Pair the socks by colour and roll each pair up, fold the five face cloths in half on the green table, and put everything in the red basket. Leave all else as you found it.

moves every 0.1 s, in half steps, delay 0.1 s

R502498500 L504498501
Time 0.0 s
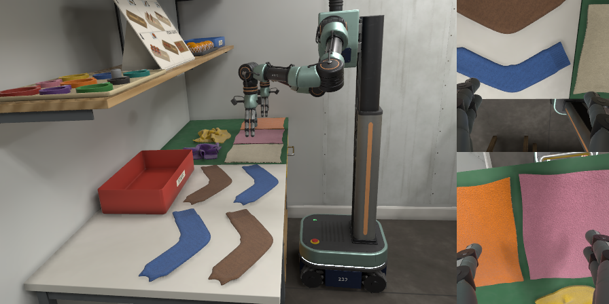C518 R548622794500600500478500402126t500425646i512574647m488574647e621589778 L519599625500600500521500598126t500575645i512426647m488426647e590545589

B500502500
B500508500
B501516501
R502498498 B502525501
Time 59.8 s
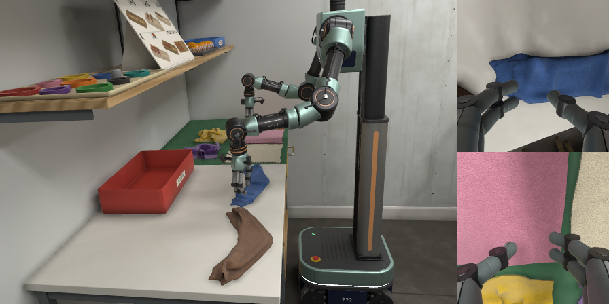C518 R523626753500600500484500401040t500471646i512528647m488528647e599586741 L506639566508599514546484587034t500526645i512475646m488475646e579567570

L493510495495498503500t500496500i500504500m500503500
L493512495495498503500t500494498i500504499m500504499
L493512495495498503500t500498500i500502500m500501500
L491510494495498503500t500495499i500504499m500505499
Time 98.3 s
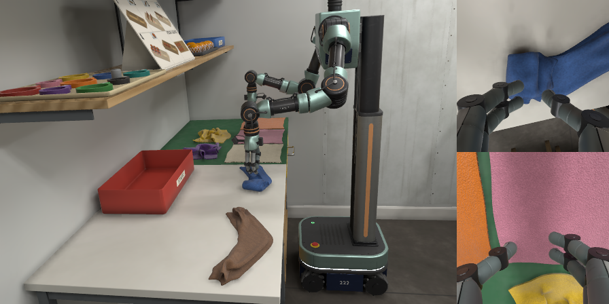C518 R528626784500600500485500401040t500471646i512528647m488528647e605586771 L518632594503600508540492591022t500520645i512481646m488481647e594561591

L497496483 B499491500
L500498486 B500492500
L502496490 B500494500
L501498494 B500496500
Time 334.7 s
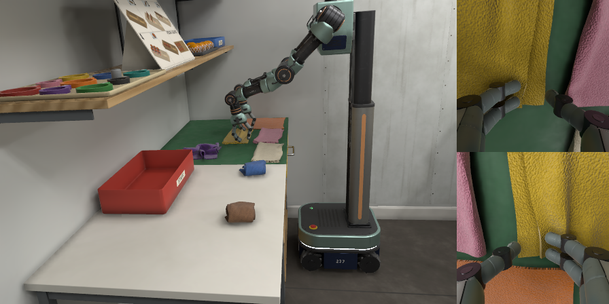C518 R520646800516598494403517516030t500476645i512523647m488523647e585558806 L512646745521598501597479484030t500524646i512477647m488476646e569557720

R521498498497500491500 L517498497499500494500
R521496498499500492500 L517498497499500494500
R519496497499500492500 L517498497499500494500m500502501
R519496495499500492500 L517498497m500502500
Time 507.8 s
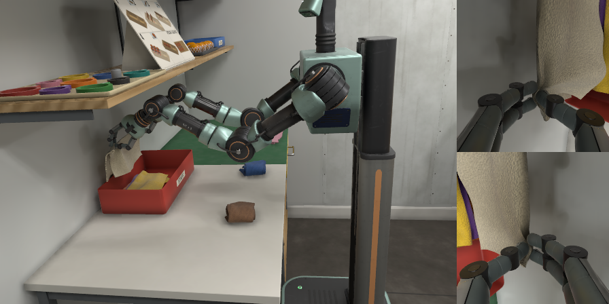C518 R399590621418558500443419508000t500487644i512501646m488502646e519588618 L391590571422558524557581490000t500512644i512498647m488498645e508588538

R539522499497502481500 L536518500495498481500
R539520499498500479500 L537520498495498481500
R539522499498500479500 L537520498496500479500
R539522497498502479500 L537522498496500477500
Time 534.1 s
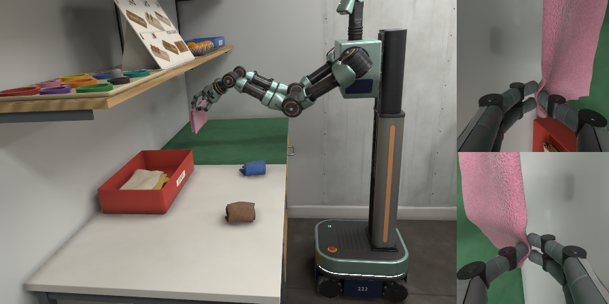C518 R462588757415553504448415510000t500484644i512500646m488501645e586587749 L453588707420554528553584490000t500514644i512499647m488499646e570587668

hold
hold
hold
hold
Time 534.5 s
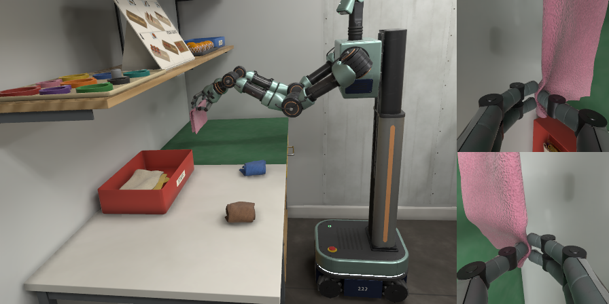C518 R462588757415553504448415510000t500484644i512500646m488501645e586587749 L453588707420554528553584490000t500514644i512499647m488499646e570587668

hold
hold
hold
hold
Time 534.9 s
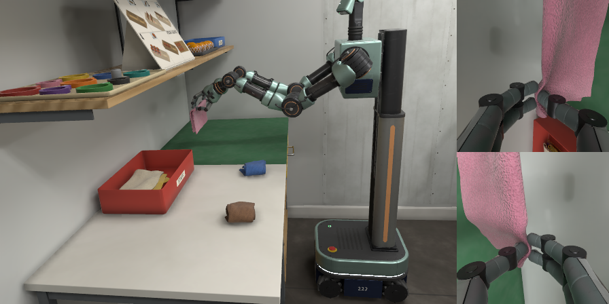C518 R462588757415553504448415510000t500484644i512500646m488501645e586587749 L453588707420554528553584490000t500514644i512499647m488499646e570587668

B501504500
B503510500
B505518501
B508525501
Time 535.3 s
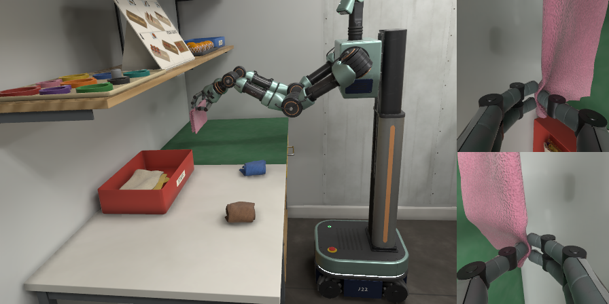C518 R461588756415553504448415511000t500484644i512500646m488501645e585587747 L452588706420554528553584489000t500514644i512499647m488499646e569587667

B510533501
B512539502
B513545502
B515551502
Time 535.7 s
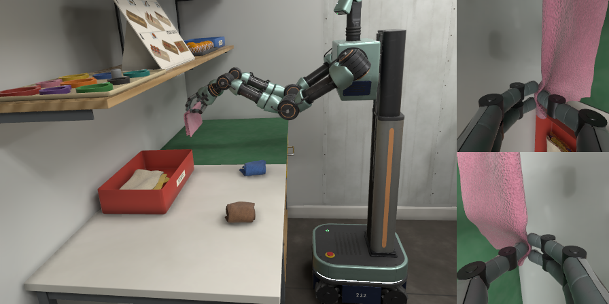C518 R454588743415553504448415510000t500484644i512500646m488501645e578586735 L446588693420554527553584490000t500514644i512499647m488499646e563587654

B516555502
B518560503
B519564503
B520568503
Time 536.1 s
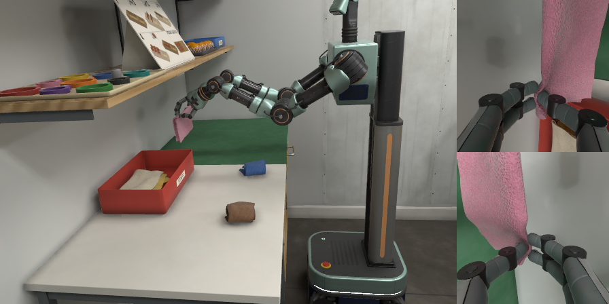C518 R443588720415553503448415510000t500484644i512500646m488501645e567586713 L435588670420554527553584490000t500514644i512499647m488499646e552587633

B521569503
B521569503
B521572503
B521572503
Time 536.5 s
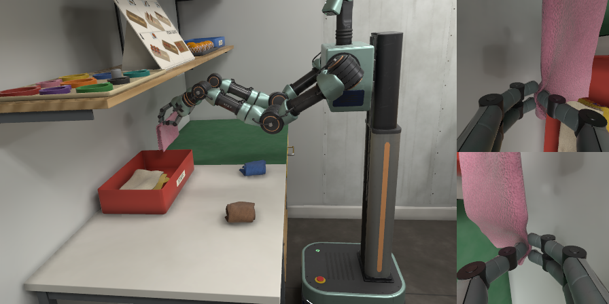C518 R429588691415553503448415509000t500484644i512500646m488501645e553586686 L421588641420554526553584491000t500514644i512499647m488499646e539587605

B521569503
B520566503
B519563502
B518561502
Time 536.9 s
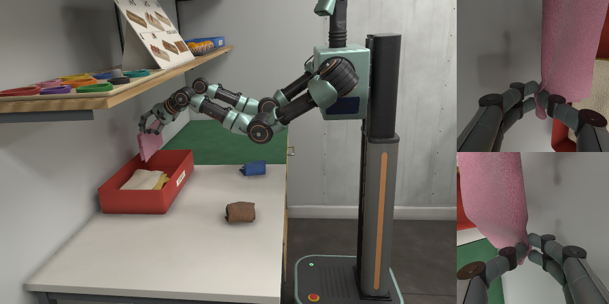C518 R414588661415553502448415509000t500484644i512500646m488501645e539587657 L407588611420554526553584491000t500514644i512499647m488499646e525587576

B517557502
B515552502
B514547502
B512542502
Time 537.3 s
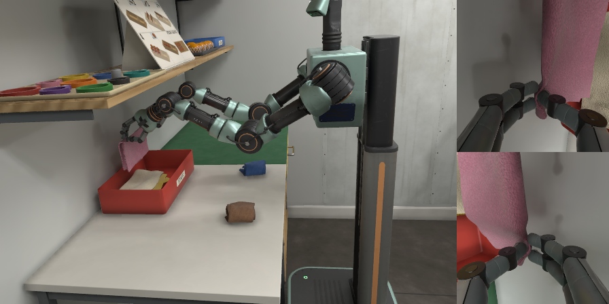C518 R403588637415553502448415508000t500484644i512500646m488501645e527587634 L396588587419554525553584492000t500514644i512499647m488499646e515587553

B510535502
B508527501
B506520501
B504514500
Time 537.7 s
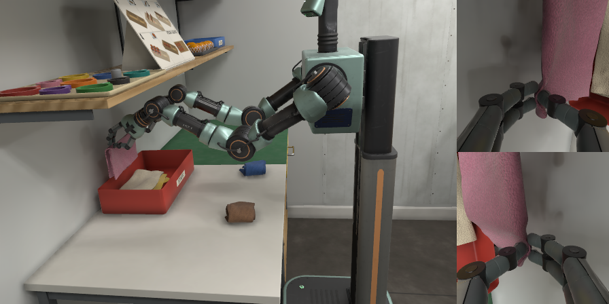C518 R396588622415553501447415508000t500484644i512500646m488501645e520587619 L389588571419554525553584492000t500514644i512499647m488499646e508587538

hold
hold
hold
hold
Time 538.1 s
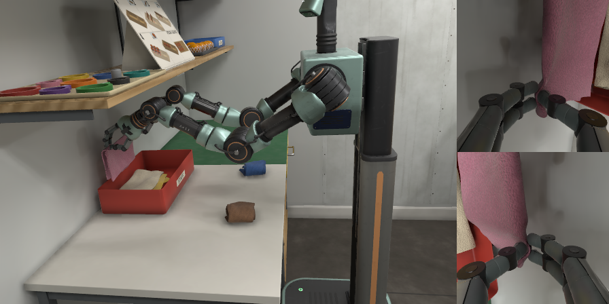C518 R395588619415553501448415508000t500484644i512500646m488501645e519587616 L387588568419554525553584492000t500514644i512499647m488499646e506587535

hold
hold
hold
hold
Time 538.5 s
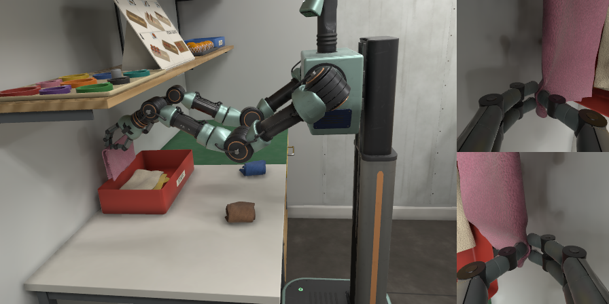C518 R395588619415553501448415508000t500484644i512500646m488501645e519586616 L388588569419554525553584492000t500514644i512499647m488499646e506587535

hold
hold
hold
hold
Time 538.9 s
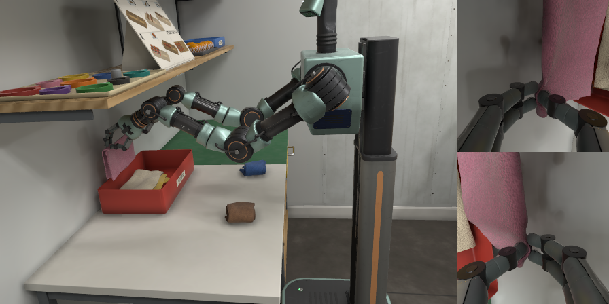C518 R395588619415553501448415508000t500484644i512500646m488501645e519587616 L388588569419554525553584492000t500514644i512499647m488499646e506587535

hold
hold
hold
hold
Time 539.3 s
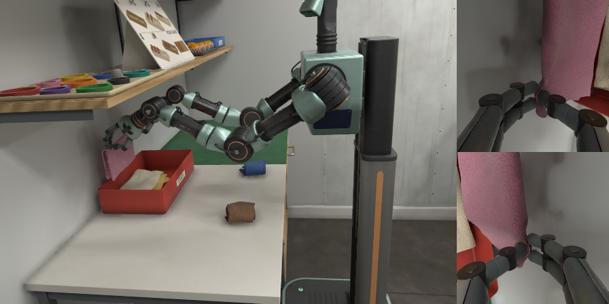C518 R395588619415553501448415508000t500484644i512500646m488501645e519587616 L388588569419554525553584492000t500514644i512499647m488499646e506587535

hold
hold
hold
hold
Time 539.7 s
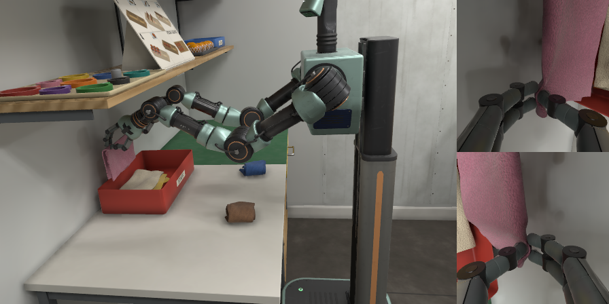C518 R395588619415553501448415508000t500484644i512500646m488501645e519587616 L388588569419554525553584492000t500514644i512499647m488499646e506587535

hold
hold
hold
hold
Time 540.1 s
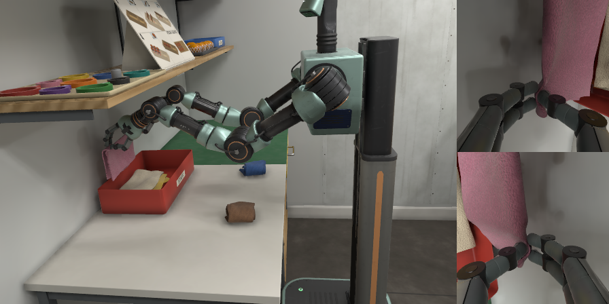C518 R395588619415553501448415508000t500484644i512500646m488501645e519587616 L388588569419554525553584492000t500514644i512499647m488499646e506587535

hold
hold
R506500499500500498500 L506500499500500498500
R512502500499500496500 L512502500499500496500
R522506502499500494500 L520506504499500494500
